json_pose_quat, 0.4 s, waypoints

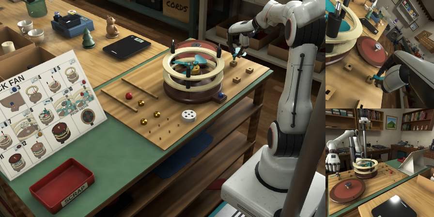R 536 -380 74, 9 -12 -99, 99 -4 9, 0, tips 19 51 176, 23 82 178, 9 62 96, -14 58 86, -30 57 78. Base. Camera -240 860 883, 56 -54 -62, -71 -70 -3
{"arm": {"position": [0.536, -0.380, 0.074], "rotation": [0.073, 0.719, 0.691, -0.008], "gripper": 0.000, "thumb": [0.019, 0.051, 0.176], "index": [0.023, 0.082, 0.178], "middle": [0.009, 0.062, 0.096], "ring": [-0.014, 0.058, 0.086], "little": [-0.030, 0.057, 0.078]}, "base": [0.000, 0.000, 0.000]}

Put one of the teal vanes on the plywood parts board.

{"arm": {"position": [0.536, -0.379, 0.063], "rotation": [0.091, 0.727, 0.680, -0.015], "thumb": [0.020, 0.055, 0.175], "index": [0.023, 0.078, 0.177], "middle": [0.009, 0.063, 0.095], "ring": [-0.014, 0.059, 0.084], "little": [-0.030, 0.058, 0.077]}}
